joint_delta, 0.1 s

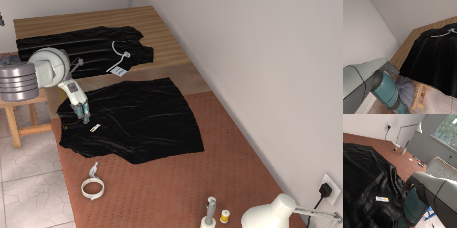R joints 48 108 -33 118 75 -98 152, 434 -692 81, 0 -6 -100, -62 -78 5, 42, tips 20 16 147, 21 101 150, 8 54 93. L joints 124 22 -77 110 55 -98 81, 720 -90 213, 0 0 -100, -100 0 0, 119, tips 22 14 152, 30 -130 154, 6 -130 154. Torso joints 286. Camera -786 -1382 1289, 74 18 -65, 29 -95 7

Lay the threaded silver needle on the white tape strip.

R503503500503507498499511t503490506i500508505m500500500
